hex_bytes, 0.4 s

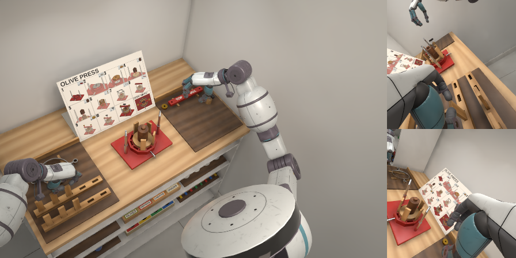R 182 1170 1028, -16 98 5, -94 -17 29, 45, tips 22 25 153, 34 90 155, 9 91 154. L -303 1324 630, 0 100 1, -75 1 -67, 7, tips 25 -37 133, 27 -75 135, 9 -54 86. Base. Camera 1430, 12 80 58, 99 -15 0

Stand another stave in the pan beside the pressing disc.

8008008008008008009E68008008008008008008008008008007FD749800800800FFF8008008008008008008007FE7C9800800800
